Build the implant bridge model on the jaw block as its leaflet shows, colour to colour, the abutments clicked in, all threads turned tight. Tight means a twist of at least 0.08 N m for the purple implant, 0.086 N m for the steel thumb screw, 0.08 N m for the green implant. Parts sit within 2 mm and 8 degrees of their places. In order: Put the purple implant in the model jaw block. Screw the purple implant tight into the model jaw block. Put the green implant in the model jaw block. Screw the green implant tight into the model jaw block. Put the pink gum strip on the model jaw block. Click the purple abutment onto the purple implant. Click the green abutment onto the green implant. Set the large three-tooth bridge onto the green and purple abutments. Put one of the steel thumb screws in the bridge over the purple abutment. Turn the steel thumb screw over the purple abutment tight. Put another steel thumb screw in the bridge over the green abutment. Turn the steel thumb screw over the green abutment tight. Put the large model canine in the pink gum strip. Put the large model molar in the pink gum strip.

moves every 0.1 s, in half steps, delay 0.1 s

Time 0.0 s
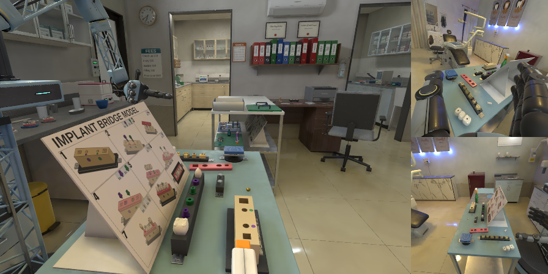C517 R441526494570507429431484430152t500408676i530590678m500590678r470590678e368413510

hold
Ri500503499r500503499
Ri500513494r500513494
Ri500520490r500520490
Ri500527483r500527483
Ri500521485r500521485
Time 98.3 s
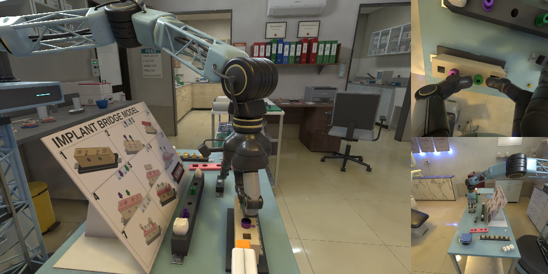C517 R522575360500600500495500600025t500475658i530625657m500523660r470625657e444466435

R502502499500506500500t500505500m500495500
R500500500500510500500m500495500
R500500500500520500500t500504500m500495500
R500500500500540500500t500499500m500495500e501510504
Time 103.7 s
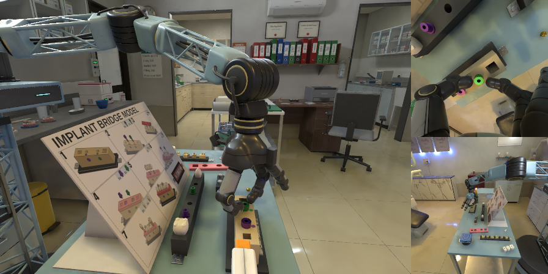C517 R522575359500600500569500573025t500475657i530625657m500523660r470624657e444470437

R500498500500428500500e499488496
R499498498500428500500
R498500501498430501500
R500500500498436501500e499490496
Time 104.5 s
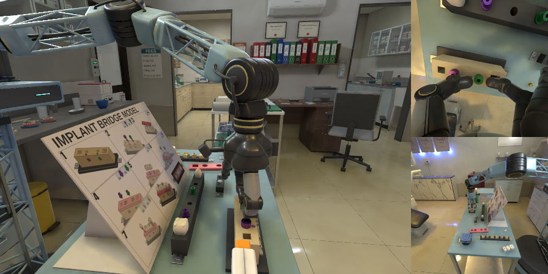C517 R522575360500600500497500600025t500475657i530625657m500523660r470624657e444465435

R500500500500502500500t500503500m500497500
R499498498500506500500t500505500m500496500
R500498500500512500500m500496500
R500500500500520500500t500504500m500496500
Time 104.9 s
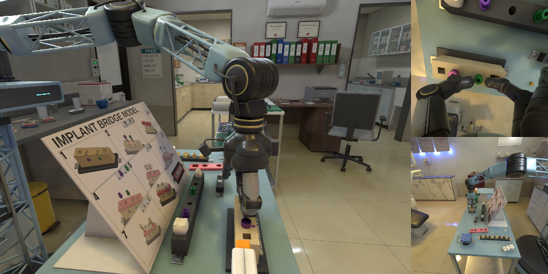C517 R522575360500600500500500600019t500478657i530625657m500520660r470624657e444465435

R500500500500540500500t500503500m500496500e499512508
R500500500502562499500t500498500m500496500
R498502501502572499500m500496500e501514507
R500502500500574500500t500500499m500499500
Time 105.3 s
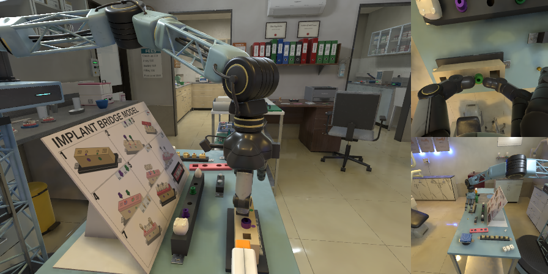C517 R522575360500600500535500594014t500479658i530625657m500516660r470624657e444467436

R500502500500574500500t500504499i500496503m500496498r500497503e501516507
R500502497500574500500i500493506m500497498r500494505
R499502498500572500500i500493506m500496498r500493506e501512504
R502502499500572500500i500493505r500492506
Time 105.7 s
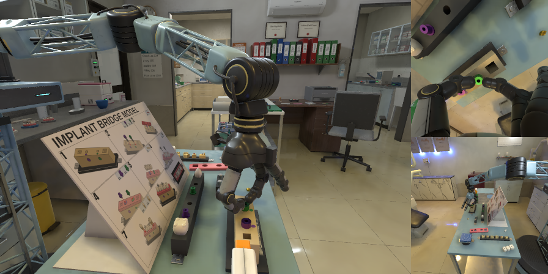C517 R522575360500600500579500561012t500480657i530620661m500515659r470620660e444469437

R502502499500574500500i500493505r500493506e500516506
R499502498502574499500i500494504r500494504
R499502498502574499500e500512506
R499504498500574500500r500500499
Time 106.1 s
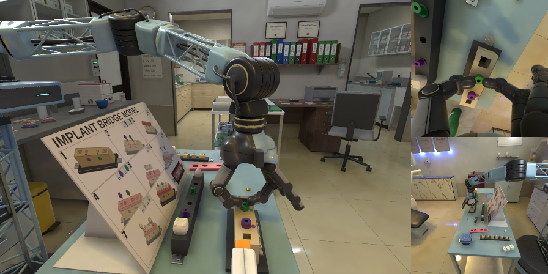C517 R522575359500600500599500510012t500480657i530612666m500515659r470612667e444472438

R499504498500572500500i500499501r500499500
R499504498500572500500e500512503
R497504497500574500500
R497504497500574500500e498514507
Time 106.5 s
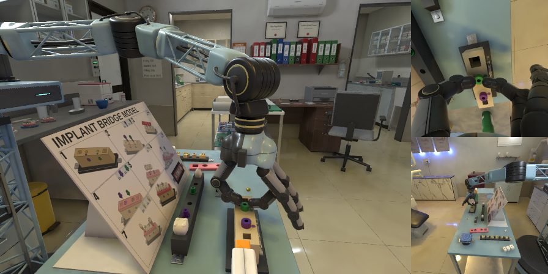C517 R523575359500600500590500456012t500481657i530611667m500515659r470611667e444474438

R496504498500574500500
R496504498500568500500
R497504500502542499500e500508503
hold
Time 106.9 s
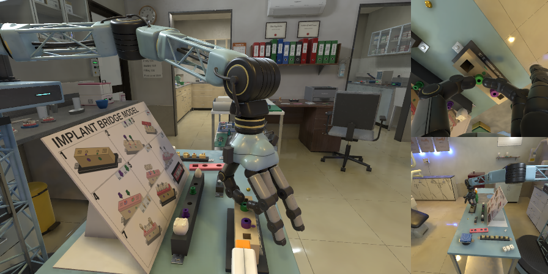C517 R522575359500600500557500418012t500481657i530611668m500516659r470610667e444476439

R497502500500502500500
hold
hold
R500500500500500500500
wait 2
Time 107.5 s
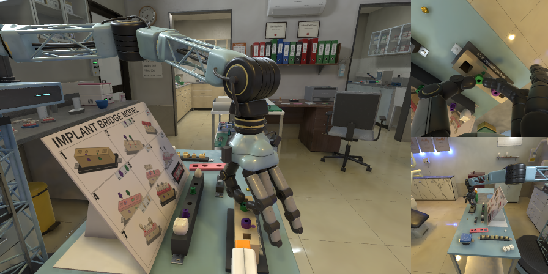C517 R523575359500600500553500416012t500481657i530611668m500515659r470610667e444477439

Rt500502499
Rm500496499
R497502500500498500500t500501500m500498500
R497504500500494500500t500499500m500501500
R497504500500494500500
R497504500500494500500t500498500m500501500
